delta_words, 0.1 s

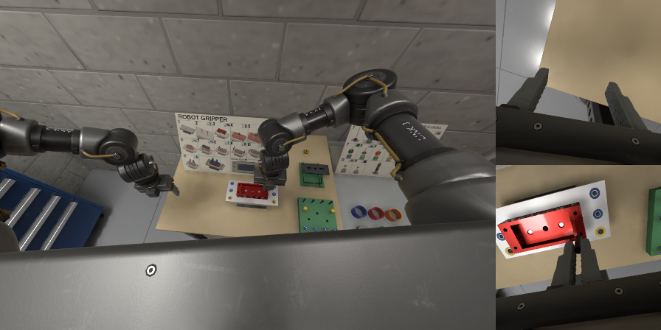R 79 633 270, 1 100 0, 100 -1 -9, 8. L -328 643 247, 0 100 0, 100 0 6, 76. Base. Camera 794, 0 86 51, 100 0 0

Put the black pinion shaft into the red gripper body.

R left 45 down 5 away 13 tipaway 0 close 8 L right 0 B500500500
